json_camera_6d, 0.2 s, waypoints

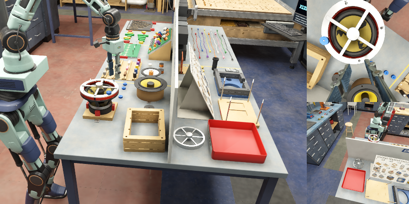R -196 -145 1417, -3 84 54, -69 -41 60, 40. Base. Camera 831, 4 -85 -53
{"arm": {"position": [-0.196, -0.145, 1.417], "rotation": [-0.726, 0.350, -0.592, -0.687, -0.412, 0.599], "gripper": 0.040}, "base": [0.000, 0.000, 0.000]}

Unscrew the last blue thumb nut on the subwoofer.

{"arm": {"position": [-0.202, -0.113, 1.366], "rotation": [-0.875, 0.232, -0.426, -0.483, -0.478, 0.733], "gripper": 0.040}, "base": [0.000, 0.000, 0.000]}
